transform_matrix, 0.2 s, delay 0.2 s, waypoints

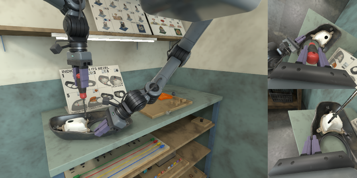R 279 197 896, 44 62 -65, 89 -22 39, 6. L 331 228 1098, 2 2 -100, 96 29 3, 32. Base. Camera -224 364 1217, 79 -55 -26, -58 -82 -2
right matrix: -0.095 0.895 0.437 0.279 0.749 -0.224 0.623 0.197 0.655 0.387 -0.649 0.896; gripper: 0.006
left matrix: -0.286 0.958 0.022 0.331 0.958 0.285 0.019 0.228 0.012 0.026 -1.000 1.098; gripper: 0.032
base: 0.000 0.000 0.000

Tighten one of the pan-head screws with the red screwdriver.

right matrix: -0.106 0.895 0.434 0.280 0.750 -0.214 0.625 0.196 0.652 0.392 -0.649 0.895; gripper: 0.000
left matrix: -0.498 0.867 -0.015 0.331 0.867 0.498 0.026 0.235 0.030 0.000 -1.000 1.067; gripper: 0.000
